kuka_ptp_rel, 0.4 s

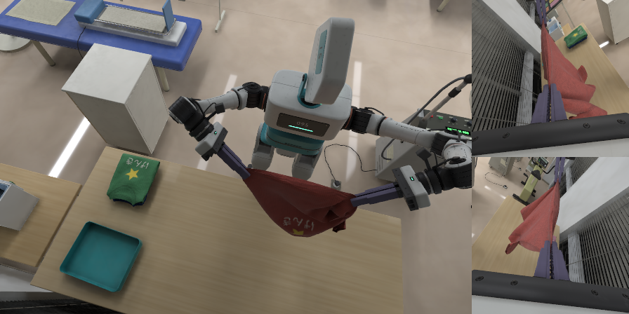R joints 107 44 -49 74 -61 92 -56, 500 -160 1356, 29 80 -53, 87 2 50, 3. L joints 137 53 -99 77 -34 75 -68, 495 169 1356, 33 -78 -54, -87 -2 -50, 4. Torso joints 347. Base. Camera 827 -117 2100, -44 -10 -89, -27 96 2

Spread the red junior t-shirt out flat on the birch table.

R: GRIP(5.2)
L: PTP_REL {A1 0.04, A2 0.16, A3 0.01, A4 0.22, A5 -0.06, A6 -0.09, A7 0.03}
L: GRIP(6.3)
